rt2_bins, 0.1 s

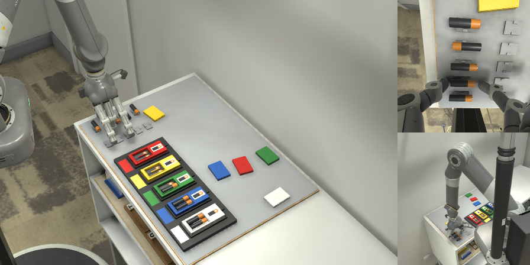R 369 215 35, 1 -4 -100, 29 -96 4, 57, tips 0 -41 176, 30 125 157, 0 39 178, -30 125 157. Base. Camera 299 -1163 1248, 19 70 -69, 96 -29 -2

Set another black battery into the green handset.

0 128 128 128 128 128 128 176 128 128 128 128 128 128 128 128 128 128 128 128 128 128 128
